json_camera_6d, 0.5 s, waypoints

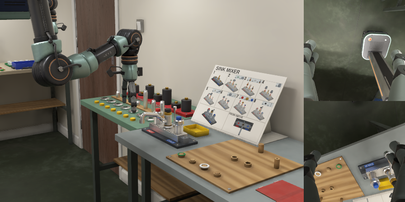R -79 9 1379, 1 97 24, -23 -24 94, 122, tips 0 -70 146, 12 69 147, -12 69 147. L -484 -237 1832, 0 97 24, 66 18 -73, 126, tips 0 75 145, 12 -74 147, -12 -74 147. Base. Camera 531, 0 -97 -24
{"right": {"position": [-0.079, 0.009, 1.379], "rotation": [-0.973, 0.061, -0.221, -0.229, -0.235, 0.944], "gripper": 0.122, "thumb": [0.000, -0.070, 0.146], "index": [0.012, 0.069, 0.147], "middle": [-0.012, 0.069, 0.147]}, "left": {"position": [-0.484, -0.237, 1.832], "rotation": [0.755, -0.157, 0.636, 0.656, 0.180, -0.733], "gripper": 0.126, "thumb": [0.000, 0.075, 0.145], "index": [0.012, -0.074, 0.147], "middle": [-0.012, -0.074, 0.147]}, "base": [0.000, 0.000, 0.000]}

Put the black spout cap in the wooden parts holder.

{"right": {"position": [-0.079, 0.009, 1.379], "rotation": [-0.973, 0.061, -0.221, -0.229, -0.235, 0.945], "gripper": 0.086, "thumb": [0.000, -0.054, 0.146], "index": [0.012, 0.047, 0.147], "middle": [-0.012, 0.047, 0.147]}, "left": {"position": [-0.483, -0.237, 1.832], "rotation": [0.755, -0.158, 0.636, 0.656, 0.180, -0.733], "gripper": 0.126, "thumb": [0.000, 0.075, 0.145], "index": [0.012, -0.074, 0.147], "middle": [-0.012, -0.074, 0.147]}, "base": [0.000, 0.000, 0.000]}
